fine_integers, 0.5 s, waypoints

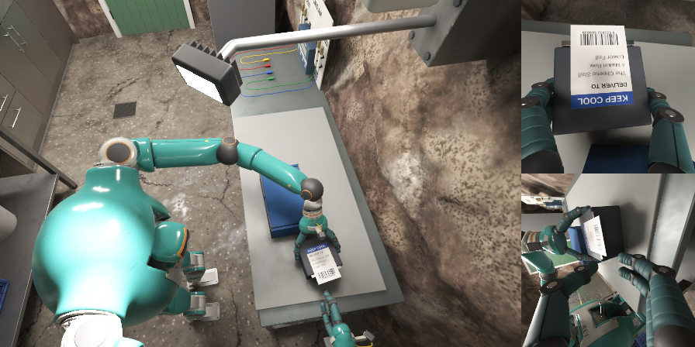R 573 -213 116, -2 86 -51, 1 -51 -86, 28, tips 0 -23 145, 12 22 147, -12 22 147. L 578 -57 79, 2 -58 -81, -100 -4 0, 118, tips 0 61 150, 12 -75 144, -12 -74 144. Base. Camera 396 -276 1005, 4 51 -86, 99 -14 -3
57252,-21341,11553,-21045,-241,174,2753,0,-2280,14544,1152,2162,14669,-1151,2203,14672,57843,-5654,7883,19073,-18338,6090,11788,0,6086,14967,1152,-7464,14389,-1151,-7359,14355,0,0,0

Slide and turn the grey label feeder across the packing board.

59196,-21038,11524,-21004,-998,619,2781,0,-2279,14529,1152,2218,14682,-1152,2239,14681,58973,-5683,7606,19563,-17927,6287,10365,0,4770,15214,1152,-4728,14900,-1151,-4775,14884,-27,-14,-3
